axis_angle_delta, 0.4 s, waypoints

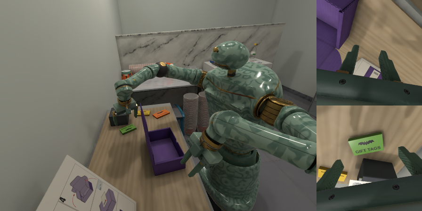R 693 -190 103, 5 -24 -97, 97 23 0, 110. L 557 243 113, 47 -19 -86, -5 97 -24, 41. Base. Camera 768 559 567, -30 -83 -47, -92 38 -6

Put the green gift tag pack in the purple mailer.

right position: 0.5 0.0 -1.2; rotation: 0.37 -0.53 -0.76 0.9
left position: 0.1 0.6 0.0; rotation: -0.57 0.50 0.66 1.5
base: 0.0 0.0 0.0
